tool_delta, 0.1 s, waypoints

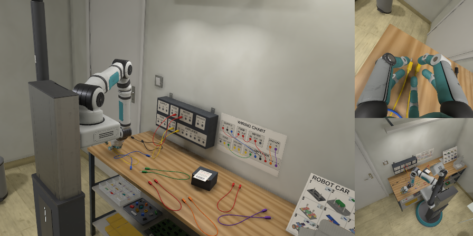R -377 871 1790, -45 65 61, 88 24 40, 42, tips 0 -29 147, 27 -9 147, 17 23 147, -18 25 146, -29 -10 147. Base. Camera 1688, 3 34 94, 100 -9 0

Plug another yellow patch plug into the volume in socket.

R495502533496502503499t500500500i500500500m500500500r500500500l500500500 B500499500
